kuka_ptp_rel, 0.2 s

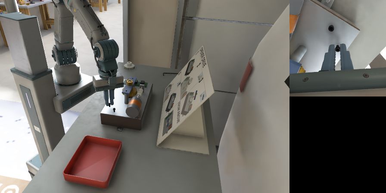R joints 118 22 8 100 -3 58 -164, -114 -457 84, -1 0 -100, -82 58 1, 9. Torso joints 432. Base. Camera -649 -911 573, 73 40 -55, 50 -86 5

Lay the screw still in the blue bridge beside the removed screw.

PTP_REL {A1 -0.03, A2 -0.24, A3 0.00, A4 0.05, A5 0.03, A6 0.15, A7 0.02}
GRIP(0.0)
